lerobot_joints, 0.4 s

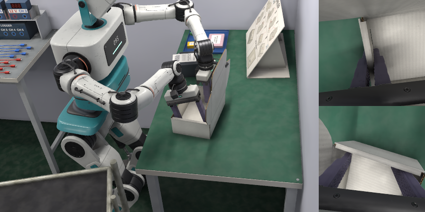R joints 91 31 -98 111 -110 85 -8, 474 -118 43, 30 -9 -95, -95 -2 -30, 89. L joints 86 25 -94 89 -94 83 -121, 486 91 15, 1 -1 -100, -10 -99 1, 9. Torso joints 303. Base. Camera 813 -1304 1118, -29 73 -61, 95 28 -12
{"right_j1.pos": 90.7, "right_j2.pos": 31.1, "right_j3.pos": -98.2, "right_j4.pos": 110.8, "right_j5.pos": -110.5, "right_j6.pos": 84.7, "right_j7.pos": -8.3, "right_grip.pos": 70, "left_j1.pos": 85.7, "left_j2.pos": 25.1, "left_j3.pos": -94.0, "left_j4.pos": 89.3, "left_j5.pos": -94.0, "left_j6.pos": 83.3, "left_j7.pos": -121.3, "left_grip.pos": 7, "t1.pos": 302.7, "forward.pos": 0.0, "left.pos": 0.0, "turn_left.pos": 0.0}

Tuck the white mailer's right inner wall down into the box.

{"right_j1.pos": 89.9, "right_j2.pos": 31.5, "right_j3.pos": -99.5, "right_j4.pos": 110.2, "right_j5.pos": -111.4, "right_j6.pos": 85.0, "right_j7.pos": -9.7, "right_grip.pos": 70, "left_j1.pos": 84.6, "left_j2.pos": 25.1, "left_j3.pos": -94.9, "left_j4.pos": 88.0, "left_j5.pos": -94.5, "left_j6.pos": 82.9, "left_j7.pos": -123.1, "left_grip.pos": 0, "t1.pos": 301.7, "forward.pos": 0.0, "left.pos": -0.1, "turn_left.pos": 0.0}
